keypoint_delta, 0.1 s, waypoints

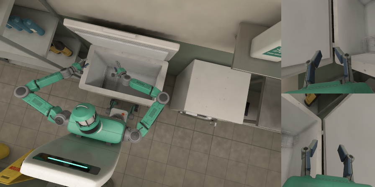R -252 1299 399, -52 42 75, 36 -68 63, 60. L -529 1315 437, 63 48 61, 2 78 -62, 40. Base. Camera 2174, -2 99 10, 100 2 0

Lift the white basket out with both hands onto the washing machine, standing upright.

R510527502507519482483515488 L511532502487518490507517487 B500500500
